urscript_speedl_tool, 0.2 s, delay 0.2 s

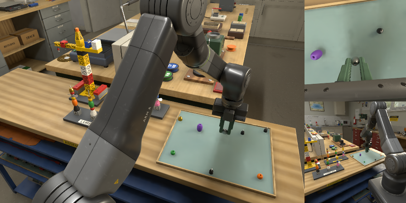R 258 566 609, 0 100 0, 92 0 -39, 18. Base. Camera 624, -2 58 82, 100 3 0

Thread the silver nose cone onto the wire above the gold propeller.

speedl(in_tool([-0.037, -0.234, -0.071, 0.00, 0.00, 0.00]), a=5)
rq_move(228)
set_base([0.000, 0.000, 0.00])
